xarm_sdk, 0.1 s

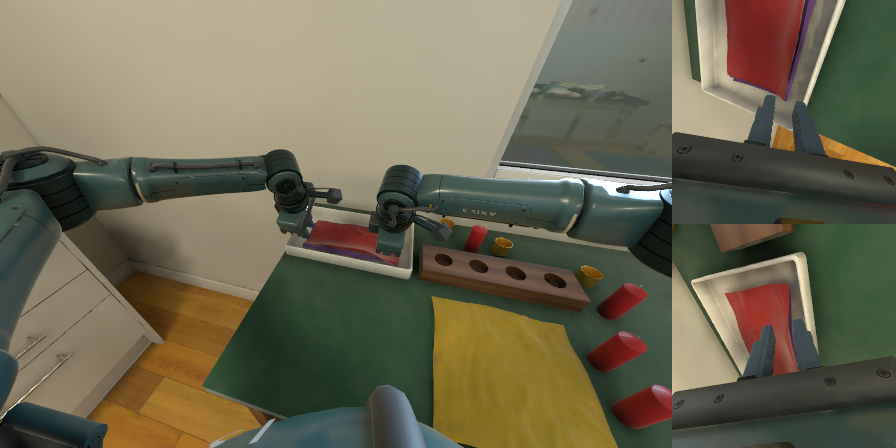R 533 -27 97, 38 -3 -92, -92 8 -39, 22. L 553 173 98, 38 -4 -92, -92 7 -38, 21. Base. Camera 114 16 482, 77 15 -62, 19 -98 0
right.set_servo_cartesian([532.7, -27.2, 97.3, -157.3, 0.1, -94.7])
right.set_gripper_position(169)
left.set_servo_cartesian([553.0, 172.6, 98.1, -157.5, -0.4, -94.7])
left.set_gripper_position(165)
base.move(0.0, 0.0, 0.0)

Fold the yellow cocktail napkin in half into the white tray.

right.set_servo_cartesian([531.0, -26.8, 101.9, -158.0, 0.3, -94.8])
left.set_servo_cartesian([550.5, 172.3, 102.6, -158.3, -0.2, -94.7])
base.move(-0.1, -0.2, 0.0)
